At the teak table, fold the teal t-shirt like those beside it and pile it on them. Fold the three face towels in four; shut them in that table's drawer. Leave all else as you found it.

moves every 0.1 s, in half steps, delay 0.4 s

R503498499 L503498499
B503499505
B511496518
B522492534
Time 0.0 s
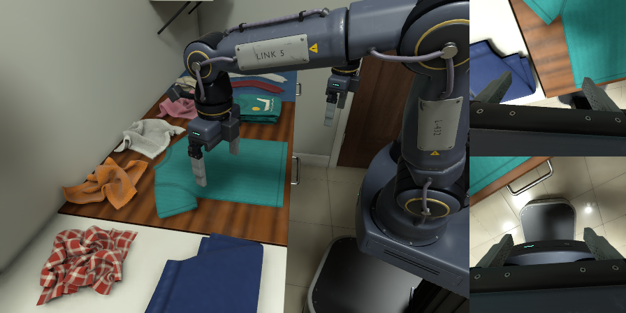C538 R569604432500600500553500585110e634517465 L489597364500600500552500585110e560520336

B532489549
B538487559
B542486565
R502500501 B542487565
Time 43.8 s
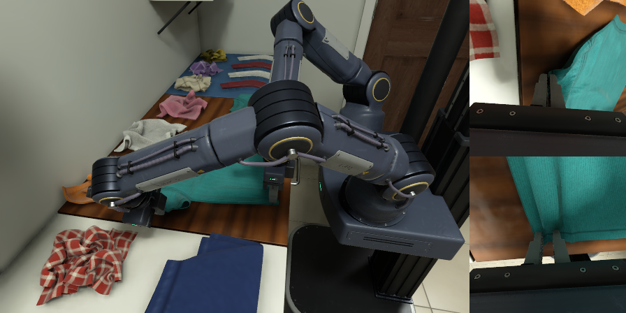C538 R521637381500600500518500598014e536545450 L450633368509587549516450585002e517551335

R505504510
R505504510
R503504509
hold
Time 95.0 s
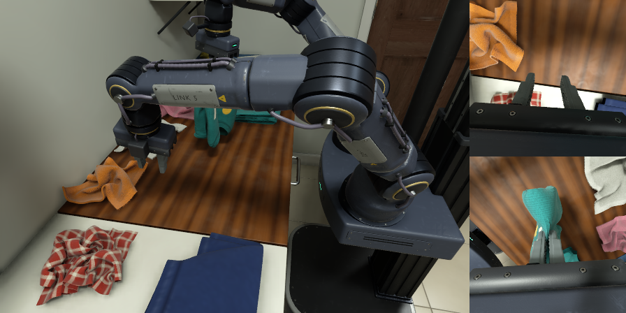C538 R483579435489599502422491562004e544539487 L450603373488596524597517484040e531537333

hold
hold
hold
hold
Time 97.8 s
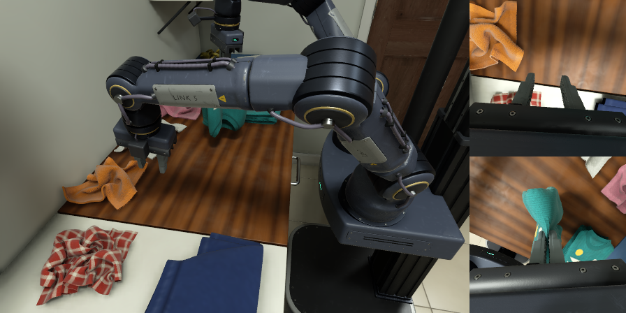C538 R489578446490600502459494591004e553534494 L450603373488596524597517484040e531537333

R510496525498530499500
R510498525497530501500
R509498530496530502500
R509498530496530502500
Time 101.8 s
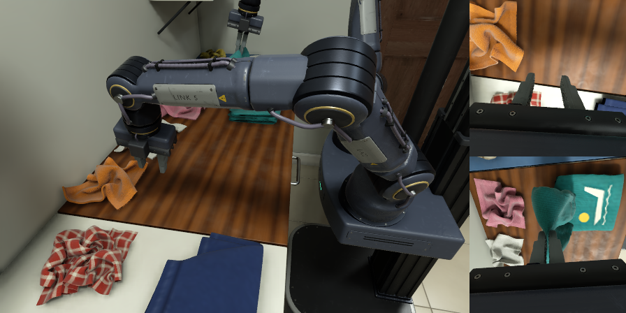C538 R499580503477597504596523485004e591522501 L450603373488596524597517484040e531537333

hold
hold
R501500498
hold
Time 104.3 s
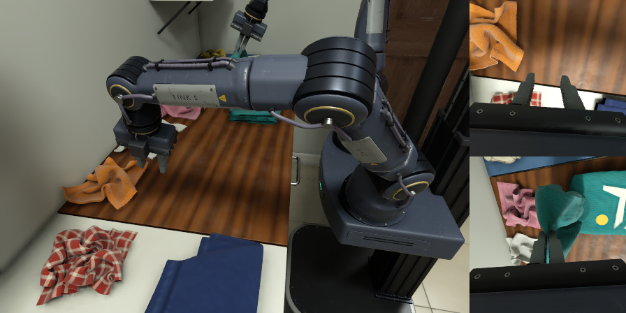C538 R497582504456589509588545483004e600519496 L450603373488596524597517484040e531537333

R508516498505500525500
R508514498503500521500
R504508500502500511500
hold
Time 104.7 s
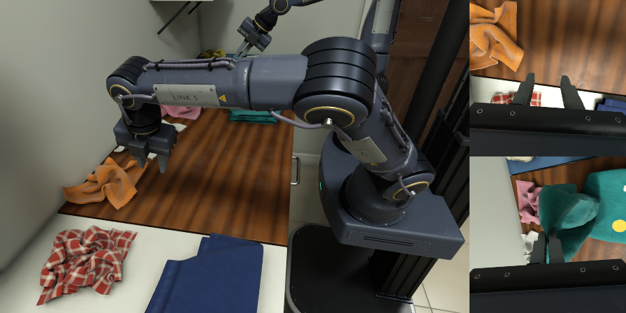C538 R497585504438577512576563485004e608517490 L450603373488596524597517484040e531537333

hold
hold
hold
R503498499
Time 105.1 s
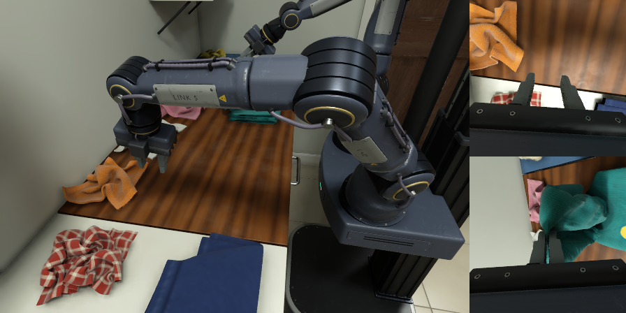C538 R498589504427567514566574487004e611516487 L450603373488596524597517484040e531537333

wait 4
R513498499
R525500495
R533502493
R534502496
R532504494
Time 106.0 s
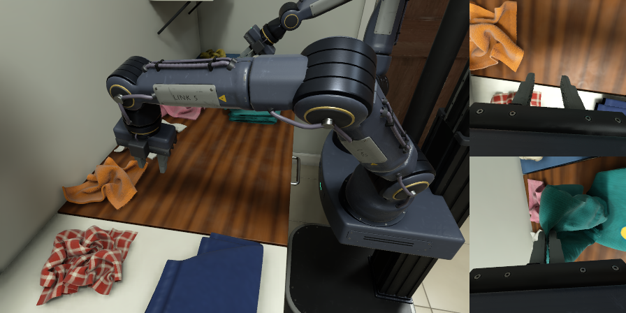C538 R498589504427567514566574488004e611516487 L450603373488596524597517484040e531537333

R533508493
R535514494
R535520494
R535524494
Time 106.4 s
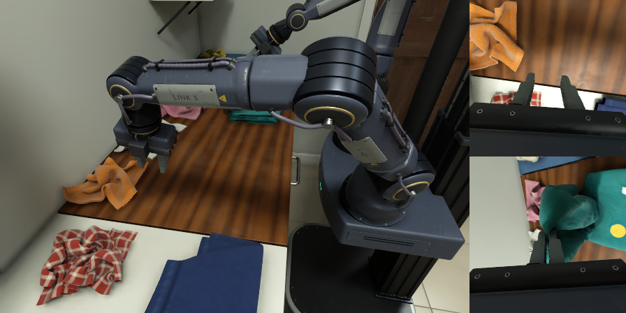C538 R504589503427567514566574488004e616516483 L450603373488596524597517484040e531537333

R535528494
R535530494
R534530496
R532532494
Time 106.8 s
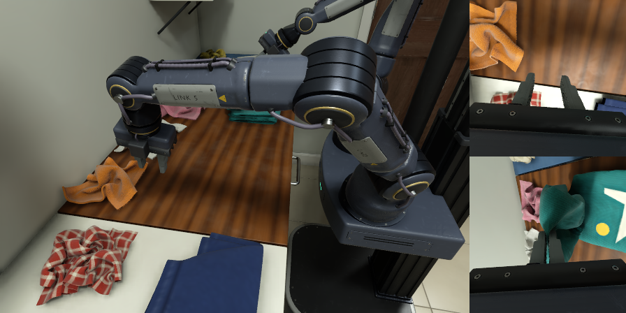C538 R511593501427567514566574488004e621516480 L450603373488596524597517484040e531537333

R530532493
R529532495
R529534495
R528534494
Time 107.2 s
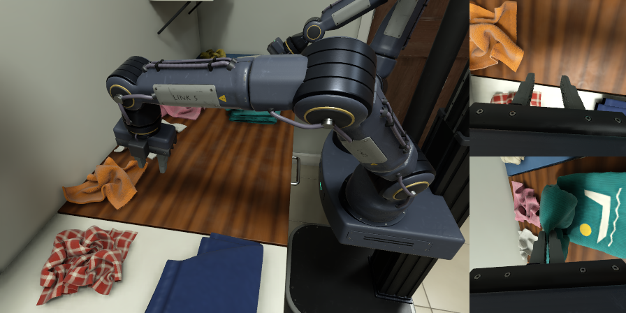C538 R518599500427567514566574488004e625517478 L450603373488596524597517484040e531537333

R524532496
R523530498
R521530497499500497500
R519530496
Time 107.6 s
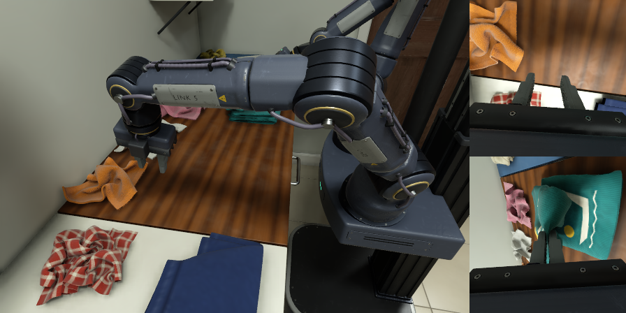C538 R524607499427567514566574488004e626517479 L450603373488596524597517484040e531537333

R518528497499500497500
R516526498499500497500
R513520499499500497500
R508512498
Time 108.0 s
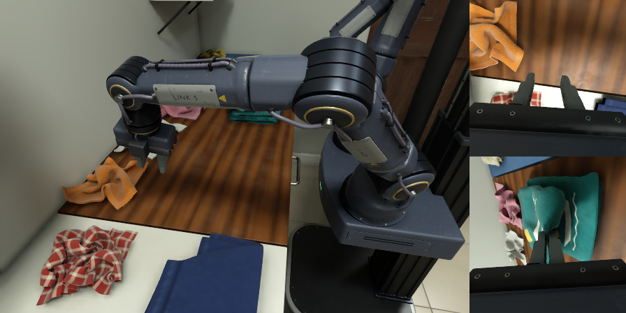C538 R529614498428568514567573488004e624517480 L450603373488596524597517484040e531537333

hold
hold
hold
hold
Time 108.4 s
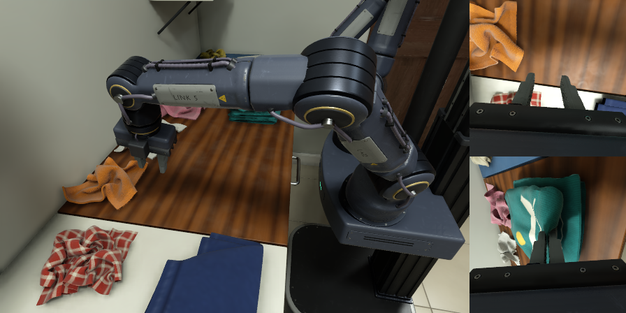C538 R532620497429569514568572487004e620517483 L450603373488596524597517484040e531537333

hold
R501500503
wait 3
R506502499499500494500
R507504497498500492500
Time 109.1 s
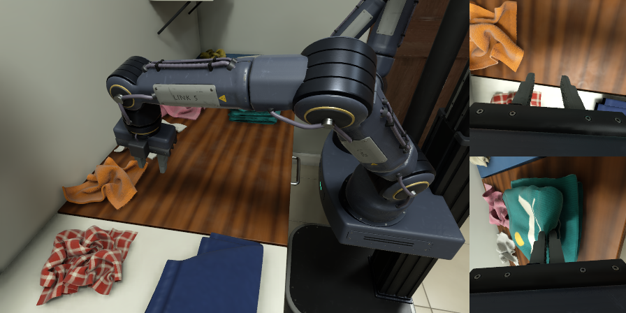C538 R532620497429570514568572487004e619516483 L450603373488596524597517484040e531537333

R508510495498500489500
R510516495497500486500
R510520495497500486500
R509520497498500489500
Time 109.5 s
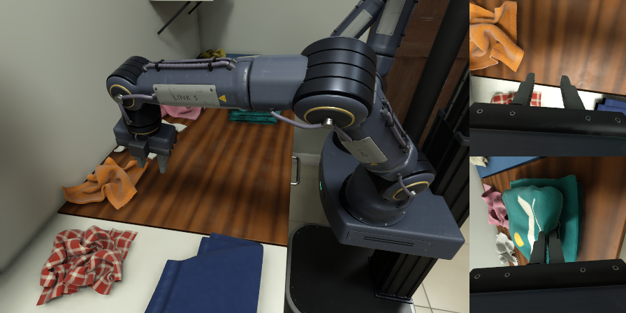C538 R532621497431571513570571487004e619516483 L450603373488596524597517484040e531537333

R507512497
hold
hold
hold
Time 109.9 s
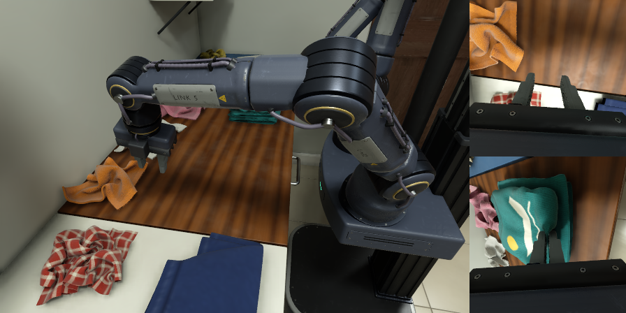C538 R534624496438577512576563486004e616515482 L450603373488596524597517484040e531537333

hold
R503502499498500499510
hold
hold
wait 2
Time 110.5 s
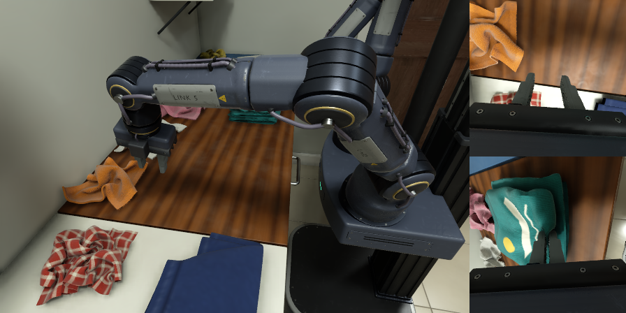C538 R534625496439578512577562485004e614515482 L450603373488596524597517484040e531537333

hold
hold
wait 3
R503500502501500498511
R503498502500500496500
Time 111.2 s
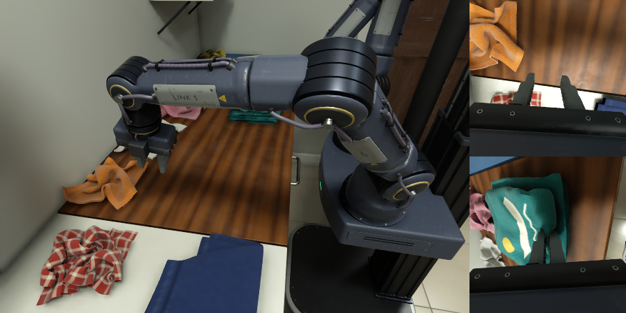C538 R534625496439578512577562485012e614515482 L450603373488596524597517484040e531537333

R504496500498500492500
R511496498498500489500
R521498497497500486500
R527496496497500482500
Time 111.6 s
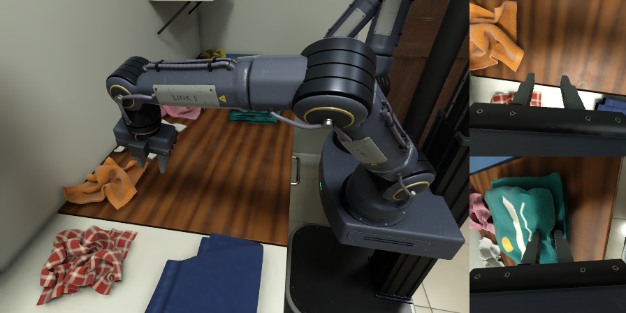C538 R534626496440579512578561485024e614515482 L450603373488596524597517484040e530537333

R529492495495500478500e507496459
R532486494494500472500e507496459
R529472495495500471500e509498463
R523454498493500470500e509498468
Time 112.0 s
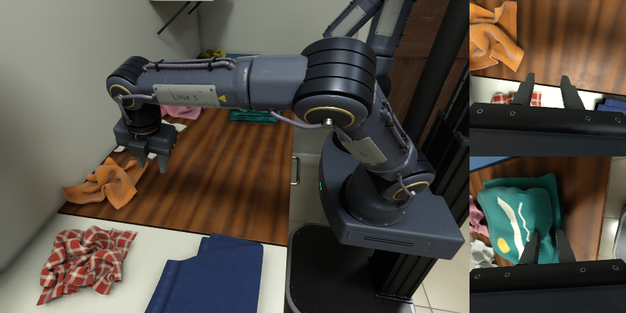C538 R537625495447584510583554484025e615514478 L450603373488596524597517484040e531537333

R512442496494500472507
R499442494495500478500
R485446493496500481515
R474448488496500481500
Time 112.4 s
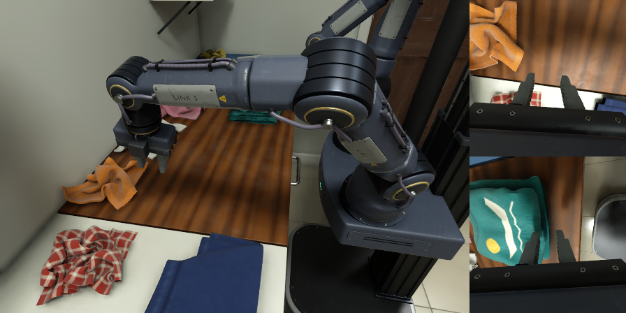C538 R543622494465593507592536482025e617514469 L450603373488596524597517484040e531537333

R466454483499500483521
R459466478507500485500
R457476475512500489507
R458484473511500490500
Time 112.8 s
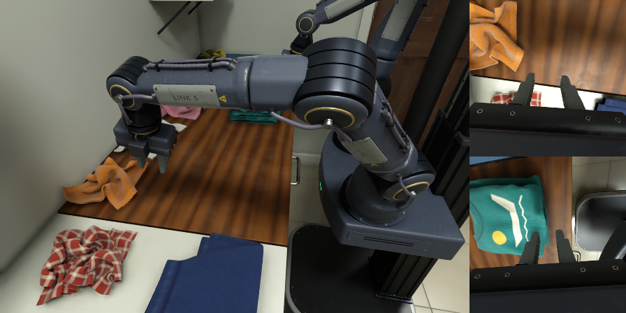C538 R542609493482598504597518481027e617514466 L450603373488596524597517484040e531537333

R461486475510500495500e439552658
R459488476509502497505
R454492468510500495500
R462498473509500497500
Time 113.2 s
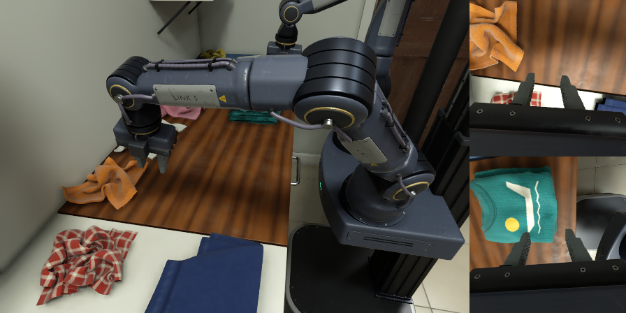C538 R533601488494600508598507482055e610515481 L450603373487596524597517484040e531537333

R484498485
hold
R503500499500500500500
R502500501
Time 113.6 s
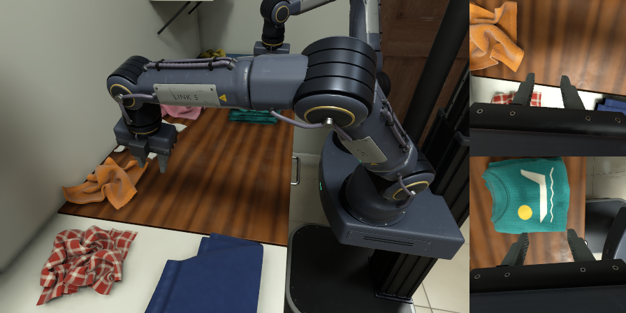C538 R524599482499599516598504482060e592526509 L450603373487596524597517484040e531537333

hold
R503496499 L502496501
R503484499e495490504 L503484499e499490494
R503468499e494472506 L503468499e497474493
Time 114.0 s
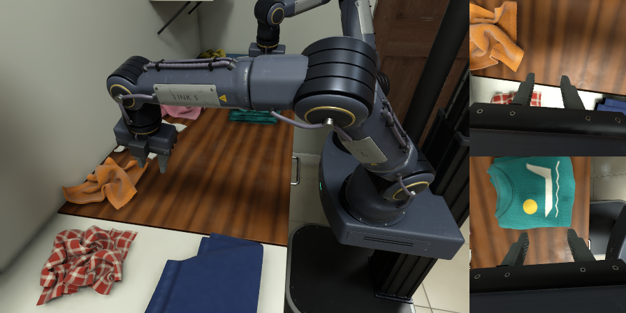C538 R521599480500598518598504482060e587528510 L450603373487596524597517484040e531537333

R503456499e496460502 L501456498e499460497
R503448499e499456497 L502448501e499456502
R502446501e499456497 L502446501e501456503
R502454501e498460499 L503452499e500460500
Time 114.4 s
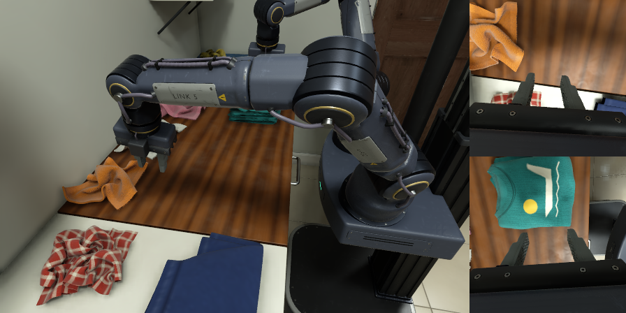C538 R521597481500598518598503482060e587527511 L450601373488596524597517483040e531536332

R502460501e497462501 L501458498e498462499
R503462499e497462501 L501460498e498462499
R503464499e496462502 L502462501e498460499
R503472499e492464505 L502472501e498462499
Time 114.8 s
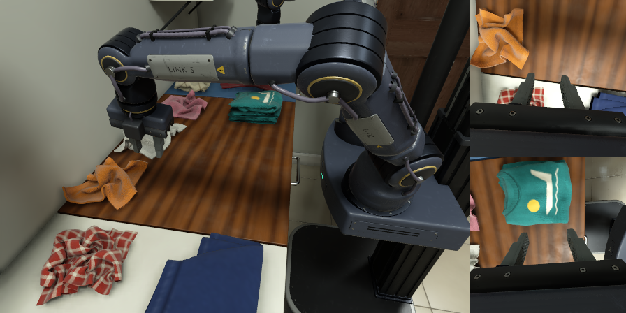C538 R521586481500598518598503482060e588517510 L450591373487596524597517484040e531527332

R502486501 L503488499
hold
hold
hold
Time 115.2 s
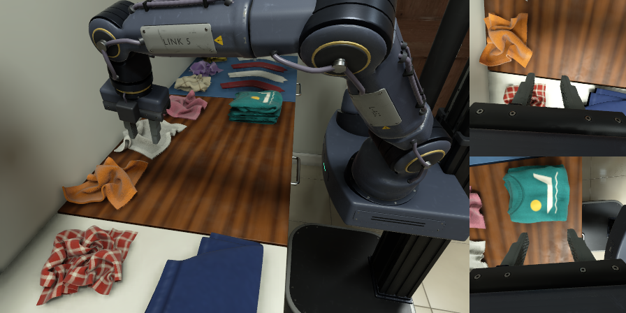C538 R521578480500598518598503482060e588508510 L450582373487596524597517484040e531518332

R503498499
B501500500
B510500500
B523500500
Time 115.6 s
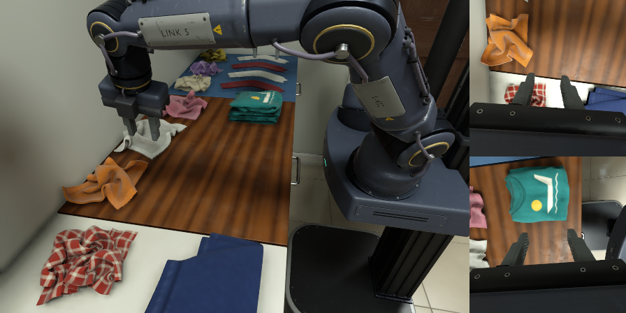C538 R521576481500598518598503482060e587506511 L450581373488596524597516484040e531515332

L496502502500500500500 B534500500
B533500500
B523500500
hold
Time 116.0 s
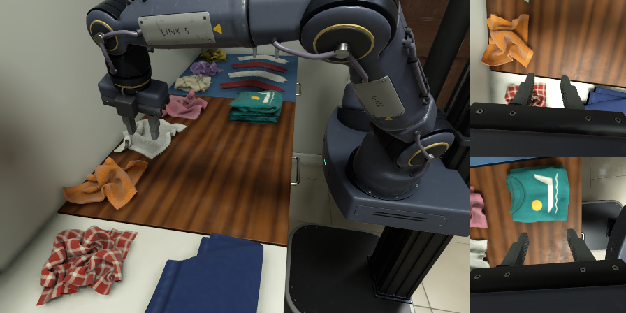C538 R520576481499598518598504482060e586506511 L449580373487596524597517484040e529515332

hold
hold
hold
hold
